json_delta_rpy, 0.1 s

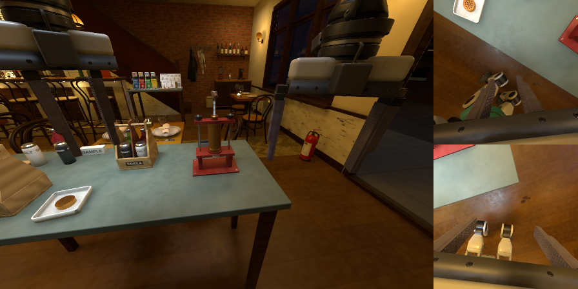R 434 -75 243, 0 0 -100, 0 -100 0, 128. L 320 307 276, 0 0 -100, 90 -43 0, 46. Base. Head 17 27. Camera 157 26 394, 85 26 -46, 29 -96 0

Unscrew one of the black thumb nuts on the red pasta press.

{"base": {"forward": 0.3, "left": 0.0, "turn_left": -0.1}}
